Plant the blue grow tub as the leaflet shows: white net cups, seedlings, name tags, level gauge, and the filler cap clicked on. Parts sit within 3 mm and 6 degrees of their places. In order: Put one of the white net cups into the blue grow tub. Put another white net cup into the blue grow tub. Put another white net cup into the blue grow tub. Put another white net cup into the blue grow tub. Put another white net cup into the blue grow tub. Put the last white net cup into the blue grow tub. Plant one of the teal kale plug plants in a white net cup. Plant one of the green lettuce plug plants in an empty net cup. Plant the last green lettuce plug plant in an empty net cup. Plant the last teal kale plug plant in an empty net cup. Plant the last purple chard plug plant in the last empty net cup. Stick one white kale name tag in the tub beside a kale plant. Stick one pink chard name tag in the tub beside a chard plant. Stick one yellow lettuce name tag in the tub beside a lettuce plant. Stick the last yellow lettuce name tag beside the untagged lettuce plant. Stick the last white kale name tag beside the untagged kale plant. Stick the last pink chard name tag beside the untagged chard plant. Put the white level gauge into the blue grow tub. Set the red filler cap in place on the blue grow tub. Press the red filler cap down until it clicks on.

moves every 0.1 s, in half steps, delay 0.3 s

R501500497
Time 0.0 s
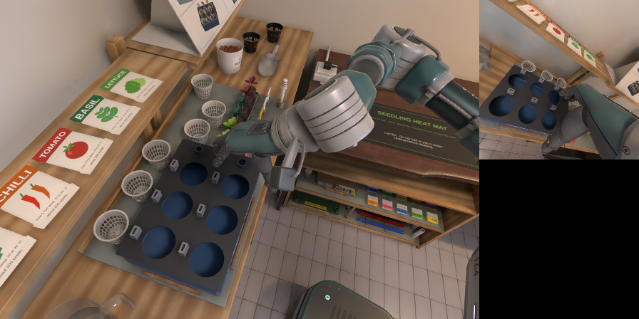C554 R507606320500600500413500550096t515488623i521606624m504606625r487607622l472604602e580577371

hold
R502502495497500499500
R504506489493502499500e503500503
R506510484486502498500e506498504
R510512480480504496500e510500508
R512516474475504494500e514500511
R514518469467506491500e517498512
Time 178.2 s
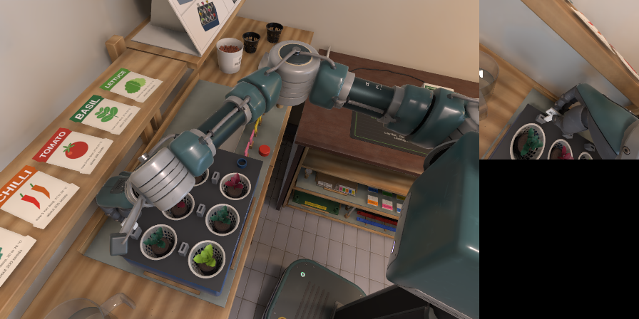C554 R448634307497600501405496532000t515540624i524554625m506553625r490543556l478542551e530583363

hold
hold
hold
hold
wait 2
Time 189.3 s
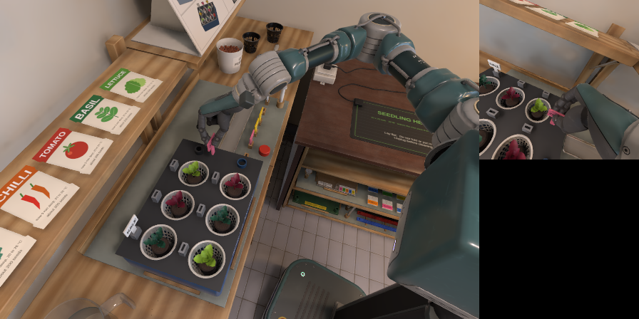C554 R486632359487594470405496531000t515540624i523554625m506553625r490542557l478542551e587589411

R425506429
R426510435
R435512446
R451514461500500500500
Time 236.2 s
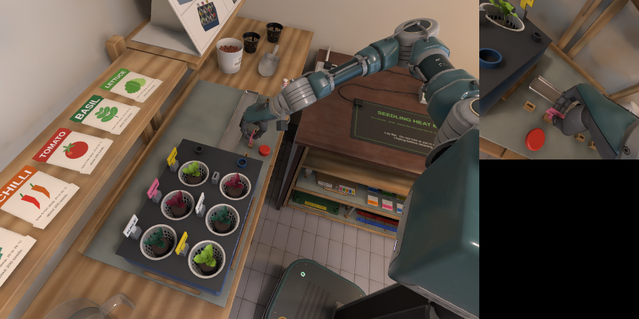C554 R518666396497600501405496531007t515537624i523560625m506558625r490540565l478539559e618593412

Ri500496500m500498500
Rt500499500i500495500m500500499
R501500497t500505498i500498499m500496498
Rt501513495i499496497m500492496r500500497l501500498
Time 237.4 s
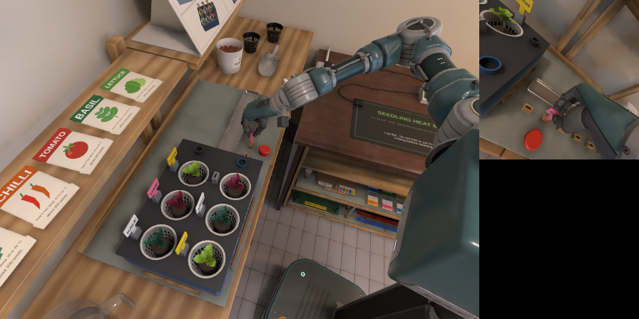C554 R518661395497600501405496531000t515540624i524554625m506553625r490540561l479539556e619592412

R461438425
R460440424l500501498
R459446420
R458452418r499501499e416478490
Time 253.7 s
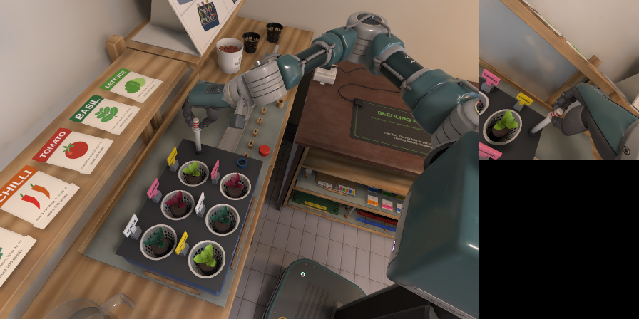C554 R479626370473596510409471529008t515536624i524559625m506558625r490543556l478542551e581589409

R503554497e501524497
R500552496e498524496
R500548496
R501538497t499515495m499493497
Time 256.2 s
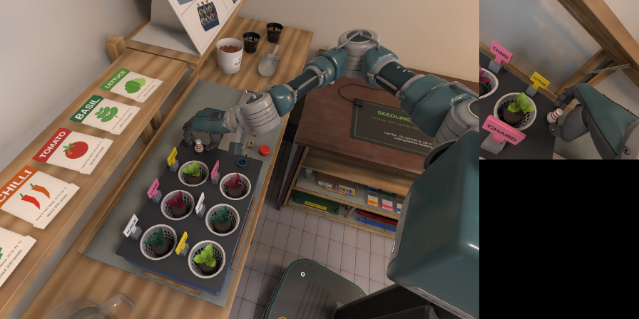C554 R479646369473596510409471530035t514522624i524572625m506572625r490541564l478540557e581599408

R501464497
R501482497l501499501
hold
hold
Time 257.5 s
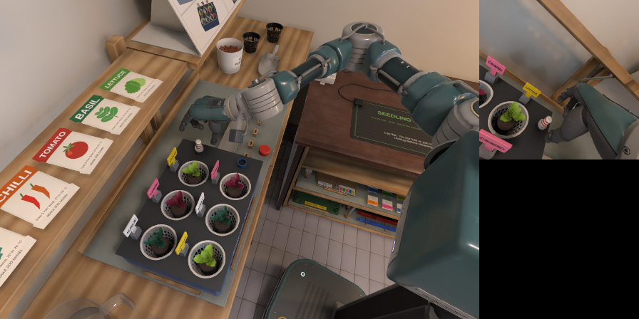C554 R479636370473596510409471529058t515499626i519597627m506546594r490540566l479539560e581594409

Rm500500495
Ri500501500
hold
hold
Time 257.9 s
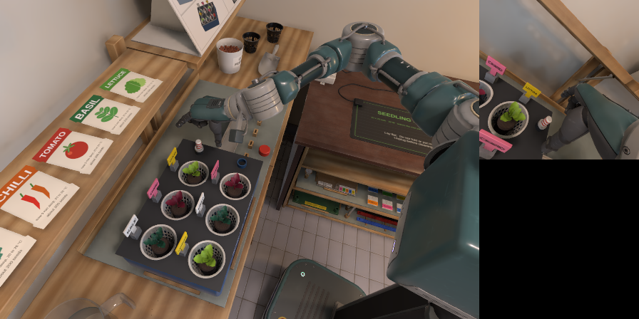C554 R479636370473596510409471529072t515488623i515605624m506543577r490540566l479539560e581594409

hold
R518502505501492497500t500510502i500495502e524488509
R539506513501484493500t500516502i500489502
R562520524499478489500t499515501i499489501
R574536527499472487500t499510500i499488500
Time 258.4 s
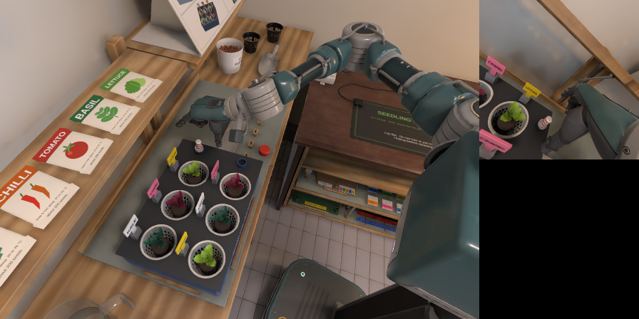C554 R479636370473596510409471529072t516488623i515606624m506544575r490540566l479539560e581594409

R581548531499468487500t500508500i500489500
R582552530500466485500t500505500i500495500
R581554531500466485500t500504500i500496500
R580554529500466485500i500498500
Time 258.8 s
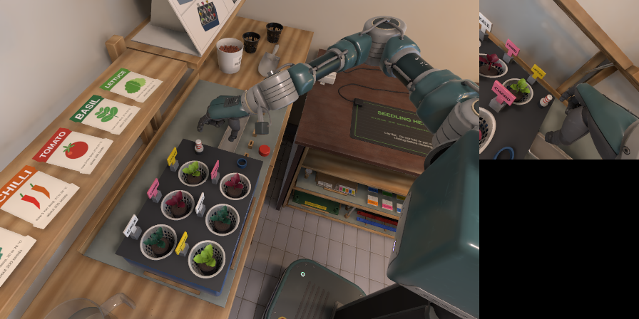C554 R493642375479598506403478512047t515505625i515590625m506544574r490540566l479539560e595592412

R581554531500468487500t500507500i501492500m500500498r500500499l500500498
R581554531500468487500t500499500i500499500m500500499r500500501l500501500
R577556528499468487500t500506499i500493499m500500499r500500499l500500499
R569558525499470487500t500497500i500502500m500500501r500500501l500500501
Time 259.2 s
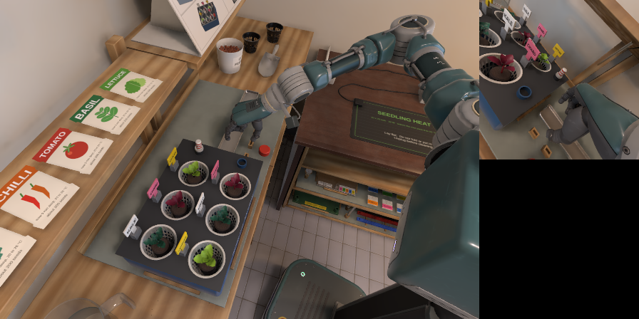C554 R510654382488599502401489488039t515510625i515585626m506544574r490540566l479539560e613591413

R552550518499478489500t500498500
R534538511501486493500
R517522503501492497500
R506510499
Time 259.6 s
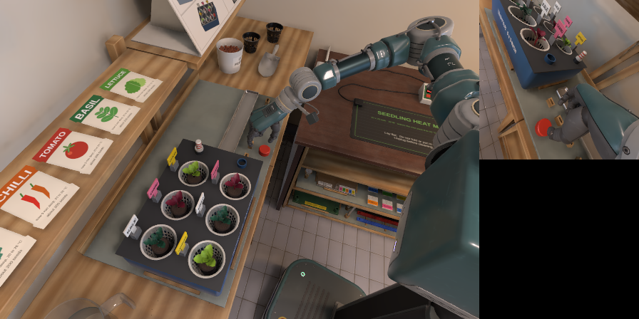C554 R525666388497600500406497467035t515513625i515581625m506544574r490540566l479539559e625591412

hold
hold
hold
R501508497501500497500
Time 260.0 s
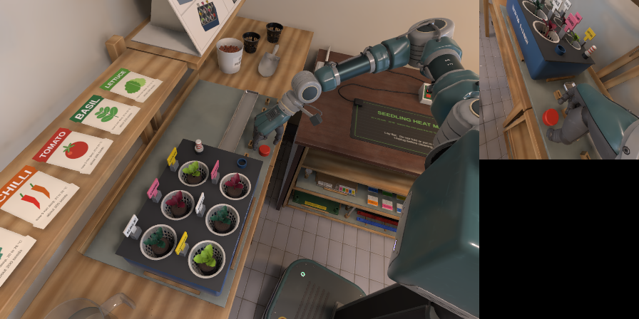C554 R528670390498600500407499463038t515511625i515583626m506544574r490540566l479539560e626592411

R502520499t500508499i500492499m500500499r500500499l500500499e490500502
R502528499t500502500i500498500m500500501r499500500l501500500e486502502
R499526498t500506500i500495500m499500500r500500499
R500518496t500500501i500501500m500500501r500500501l500500501
R503508497t500501500
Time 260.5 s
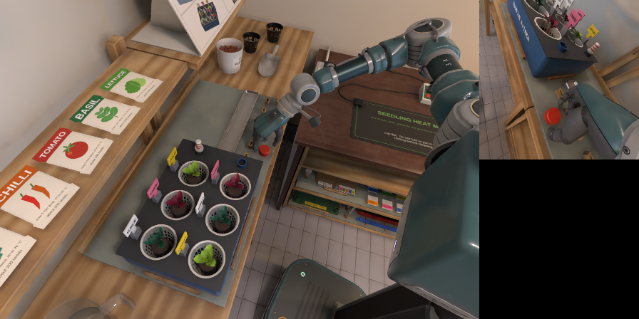C554 R529673390500600501407500463032t515514624i515579625m506544574r490540566l479539559e625592411

Rt500499500
hold
hold
Rt500503499i500498500
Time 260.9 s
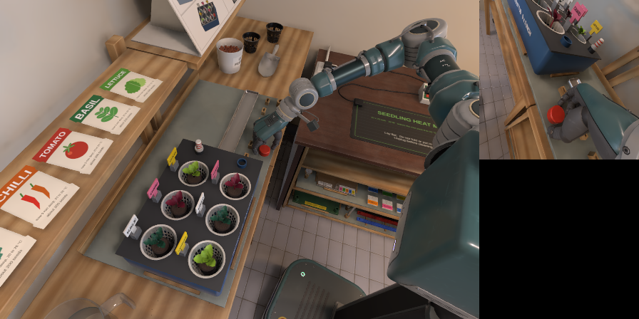C554 R529676390500600501407500463031t515516625i515579625m506544575r490540567l479539560e623593412

Rt500506499i500495500
Rt500505500
Rt500504500i500496500
Rt500503500i500496500
Rt500503500i500496500
Rt500503500i500496500
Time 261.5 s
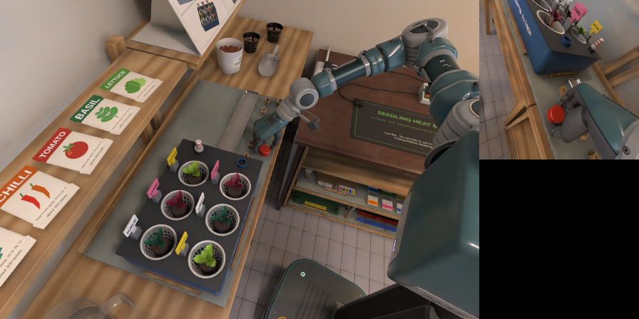C554 R529676390500600501407500463024t515520624i515575625m506544575r490540567l478539560e623593412

Rt500499500i499500500
Rt501510498i501490498m500500498r500500498l501500498
Rt502521494i503479494m500500497r500500497l501500497
Rt502529491i504472491m500500497r500500497
Rm500500497r500500497l501500497
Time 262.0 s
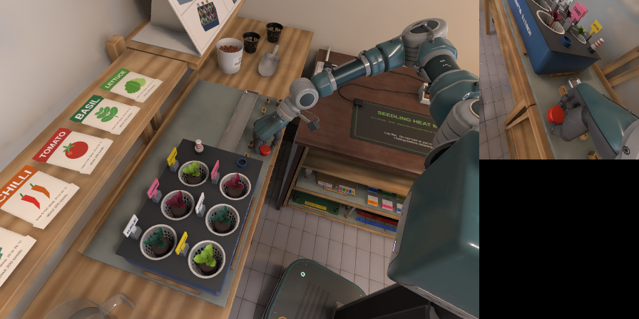C554 R529676390500600501407500463021t515522624i515572625m506544575r490540567l478539560e623592412

R500496496t503528491i504472490m500500497r500500497
R497478493m500500497r500500497l500500498
R494458487m500500497r500500497l500500498
R485438472
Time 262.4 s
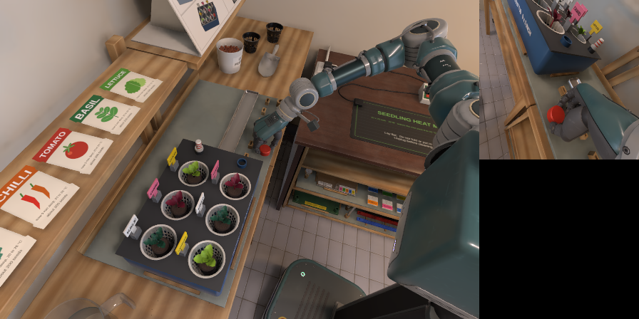C554 R529676390500600501407500463017t514524624i515569625m506544571r490540563l479539557e623593412

R474428457m500500497r500501497l500501498
R464424446
R461426441500500500500t506528490m500500497r500501498l500501498
R459430435e457482507
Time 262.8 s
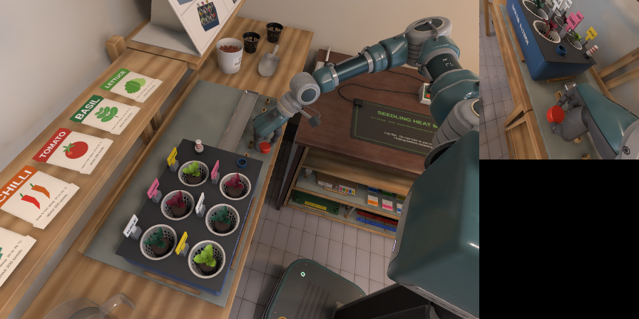C554 R527669388499600501407500463017t514525624i518569625m506544567r490540560l479539554e624591412

R457436432t506528491m500501498r499501499l500501499e446478507
R455448431e435478503
R456464430
R463486440r500501499l500501499
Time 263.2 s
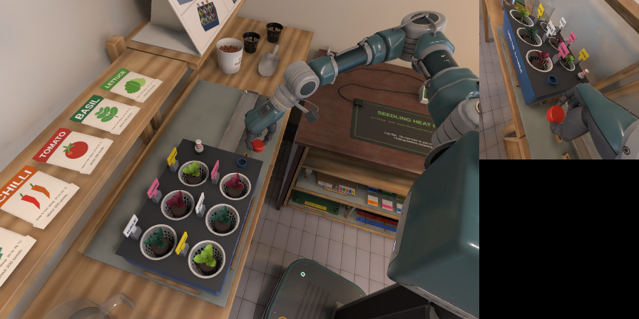C554 R519653376499600500407499463017t515525624i518570625m506544564r490541557l479541552e617588413

R475504456
R487510477
hold
R500502496501500502500
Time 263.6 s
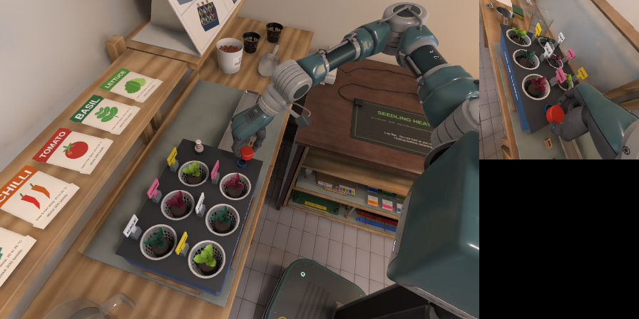C554 R510646362500600500407500463018t515525624i518569625m506545563r490542557l478542551e603585413

hold
Rt506528490i501473490r500501500
hold
hold
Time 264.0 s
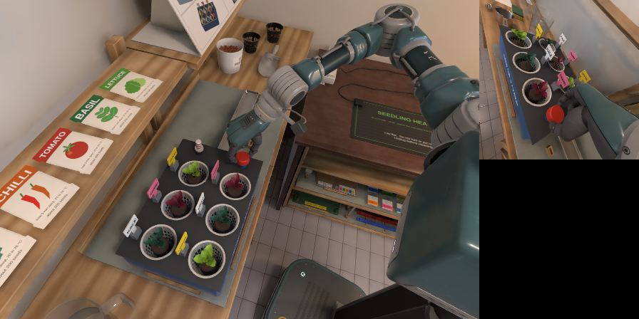C554 R508647360499600500407499463018t515525624i518569625m506545563r490542556l478542551e600585413

R501502497501500502500
R501504497502500504500t501528491i505474491
R502506499503500503500
R502508499503500503500
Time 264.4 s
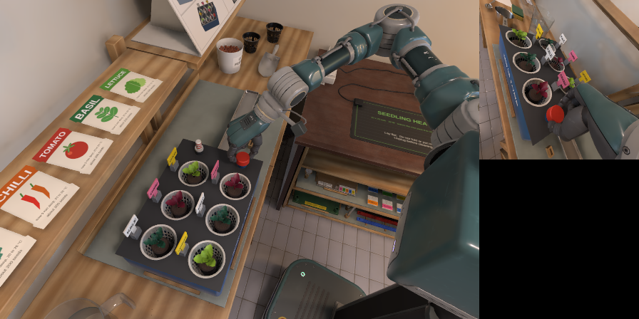C554 R508647359499600500407499463018t520525624i514569625m506545563r490543556l478542551e599585413

R501510497t500528491i503473491
R501512497
R501512497
R501510497
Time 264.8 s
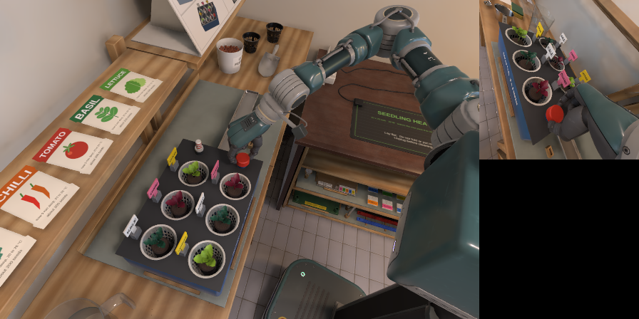C554 R508648360497600502407498463018t519525624i517570625m506545563r490543556l478542551e600586413

R502508495i501472490
R500508496
hold
R501502497
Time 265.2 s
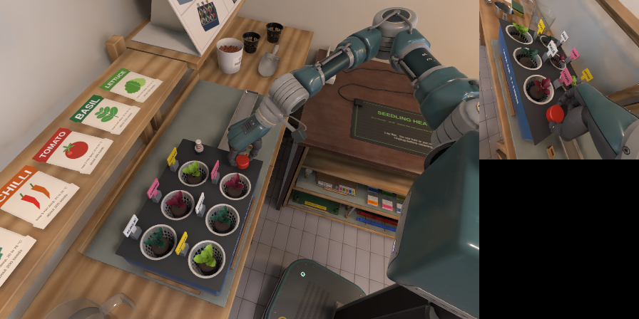C554 R508651360497600502407498463017t516525624i519570625m506545563r490543556l478542551e600588413

Rt505528491
hold
Rt504521494i501478493
Rt501507498i500492498
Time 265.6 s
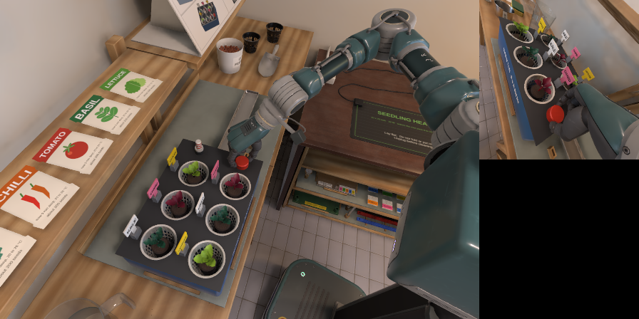C554 R508652360497600502407498463017t515525624i518570625m506545563r490543556l478542551e600588413

Rt499500500i500501500
Rt499499500
Rt500499500i501501500
Rt500498500i500502500
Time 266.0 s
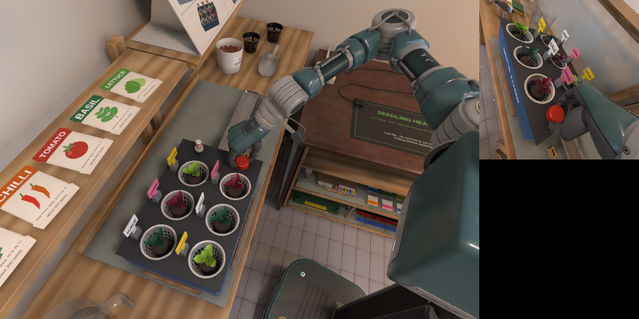C554 R508652360497600502407498463018t516524624i518570625m506545563r490543556l478542551e600588413

Rt500493500i500506500m500500502r500499501l500499501
Rt500490500i498510500m500499505r500500503l501497503
Rt500492500i498507500m500500506r500498506l501498505
Rt500496500i498502500m500500506r500499503l500499503
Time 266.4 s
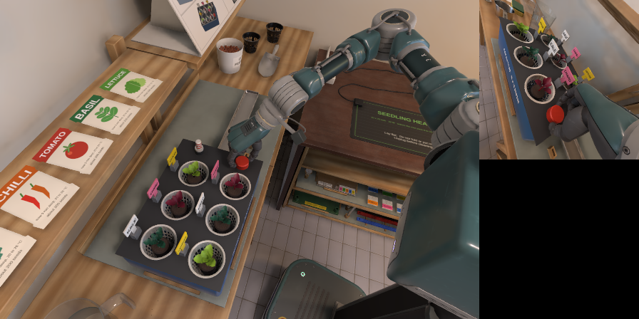C554 R508652360497600502407498463022t515522624i518573625m506545563r490543556l478542551e600588413

Rm500500506r500497504l500501504
Ri499499500r500498504l500500503
R501496497l500500503
R501482497499500503500
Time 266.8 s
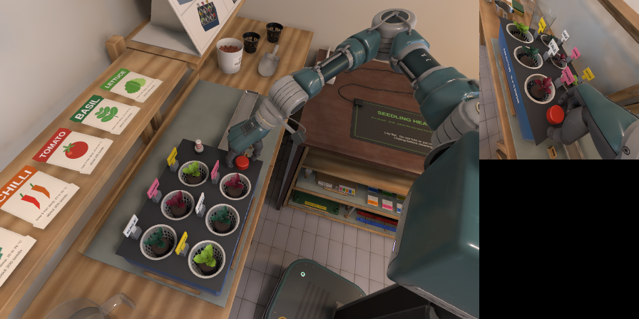C554 R508652360497600502407498463035t515513624i516581626m506544569r490541561l478540555e600588413

R501468497498500505500m500500501r500501501l501500501
R502470499494500511500r500501501
R504482500490500516500
R505490502490500516500l500499501
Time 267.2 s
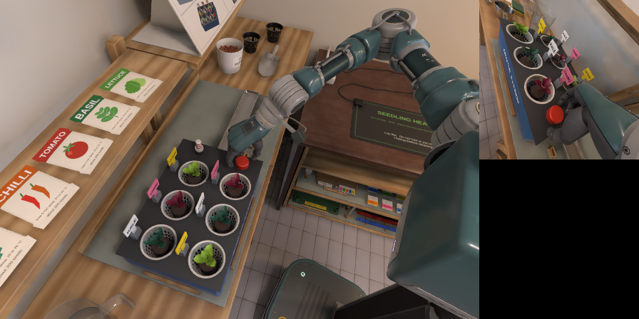C554 R508651360496600502407497463035t515513624i515580626m506544574r490539565l478540558e600588413

R504492500491500513500
R502496499495500509500
hold
hold
